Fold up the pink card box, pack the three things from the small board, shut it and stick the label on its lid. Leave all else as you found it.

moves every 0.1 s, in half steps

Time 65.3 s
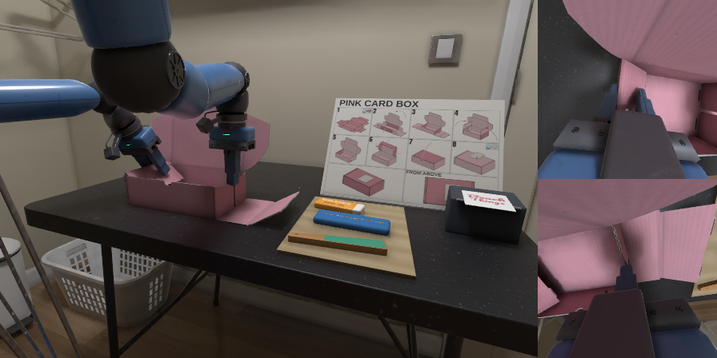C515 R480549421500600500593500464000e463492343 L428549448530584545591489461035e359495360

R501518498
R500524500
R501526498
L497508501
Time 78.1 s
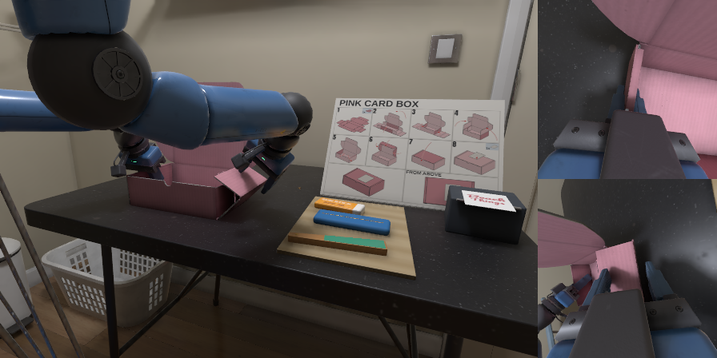C515 R491547424469568566574561471063e460495323 L426561449517587546593501464013e362495364

R450500519495500487500
R455494517488500473496
R463498514486500467500
R473508512487500466490
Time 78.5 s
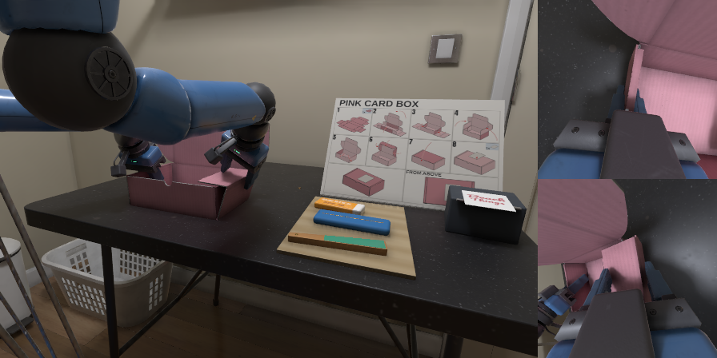C515 R481546428481577561583546468060e458495320 L426561449517587546593500464013e363495364

R483516508487498466500
R491522505486498467493
R499522502486500467500
R503520499486500467490
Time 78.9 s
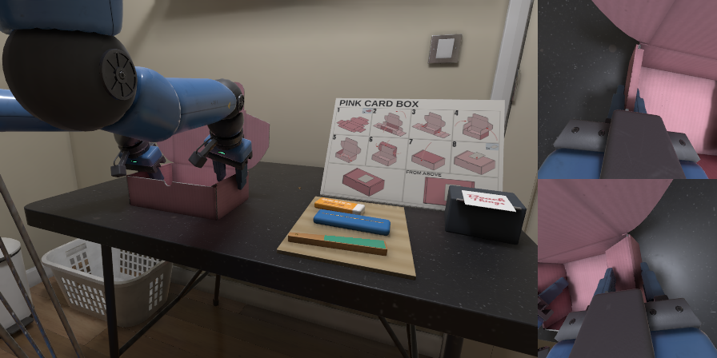C515 R478550429502585553591520465047e458495320 L426561449517587546593500464013e362495364

R508520497488500468489
R511522496489500475490
R511522496493500486500
R508524497499500497490
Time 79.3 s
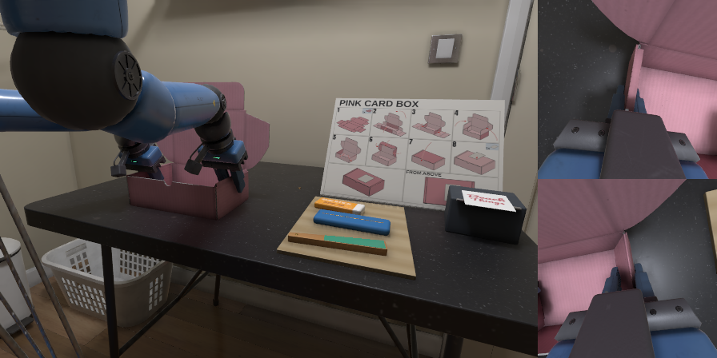C515 R480554428518586547593500464027e458495322 L426561449517587546593500464013e363495364

R511524494501500503490
R511526496499502506490
R509528495497502501500
R507522499498500495494
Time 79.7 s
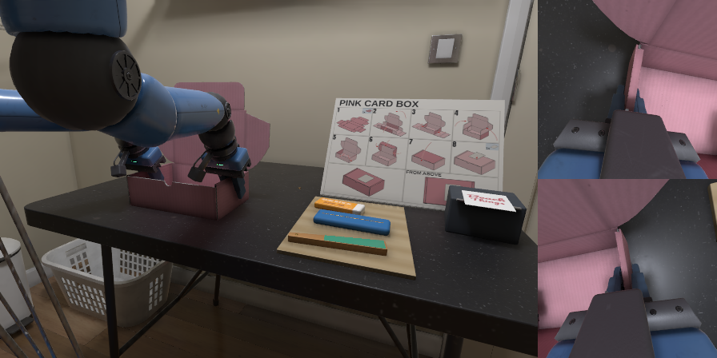C515 R481558428516586548593503464018e458495322 L426561449517587546593500464013e362495364

R505520498496500494500
R505526498496500494500
R505534498496500494500
R506536496494500493500
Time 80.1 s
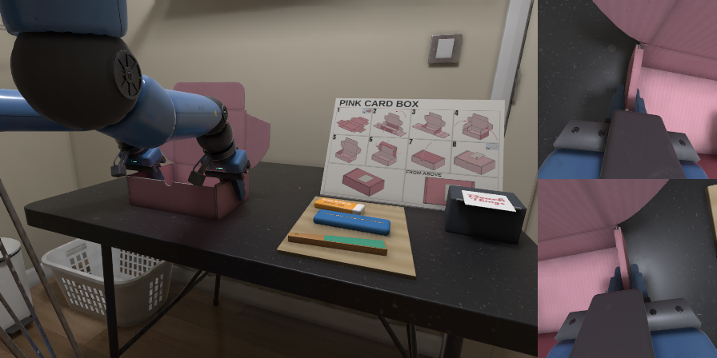C515 R482559427519586547593498464015e458495323 L426561449517587546593500464014e363495365

R506536496493502490500
R506536496494502489500
R506536496496500489500
R506536496496502489500
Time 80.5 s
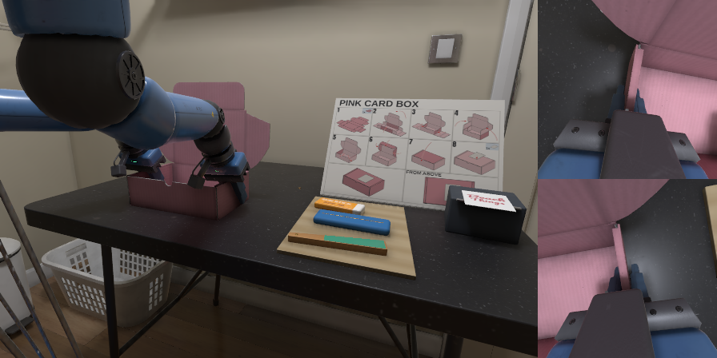C515 R483561427524586544593492465016e459495324 L426561449517587546593500464013e363495365

R508534497496502489500
R506534496496502489490
R503528497499502497500
R501520498502502505500
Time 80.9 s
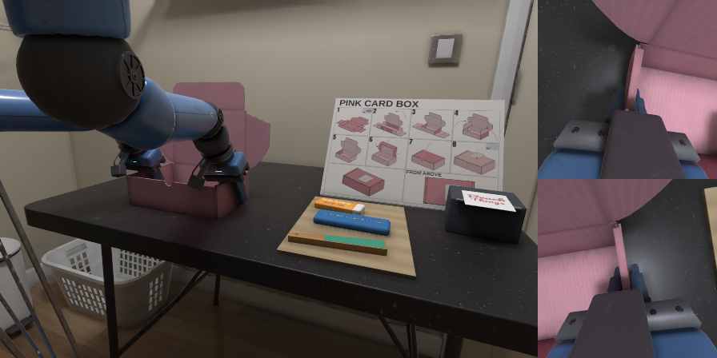C515 R483561427524586544593492465016e459495324 L426561449517587546593500464013e363495365

R498512499504502511500
R500506500503502508495
R500504500503500503500
hold
